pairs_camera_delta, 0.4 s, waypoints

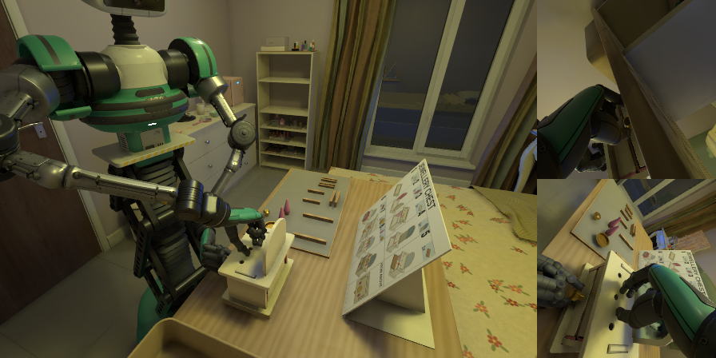R -42 168 649, 32 89 32, 58 -45 68, 24, tips 15 27 124, 24 66 126, 6 67 125, -10 40 66, -21 39 60. L -93 235 718, 92 21 -33, 39 -43 82, 4, tips 4 -34 124, 26 -61 126, 6 -44 69, -10 -42 62, -21 -40 56. Base. Camera 575, -1 -89 -46

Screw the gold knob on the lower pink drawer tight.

R: position x=-1 y=+8 z=+4 rotation rx=+0.6 ry=-0.2 rz=+0.2 grip=+4 thumb thumb_x=+4 thumb_y=-4 thumb_z=+1 index index_x=+0 index_y=+0 index_z=-1 middle middle_x=+0 middle_y=+0 middle_z=+0 ring ring_x=+0 ring_y=+0 ring_z=+0 little little_x=+0 little_y=+0 little_z=+0 | L: position x=+1 y=+1 z=+0 rotation rx=+0.1 ry=+0.0 rz=+0.1 grip=+1 thumb thumb_x=-6 thumb_y=+1 thumb_z=+0 index index_x=+6 index_y=-1 index_z=-1 middle middle_x=+0 middle_y=+0 middle_z=-1 ring ring_x=+0 ring_y=+0 ring_z=+0 little little_x=+1 little_y=+0 little_z=-1
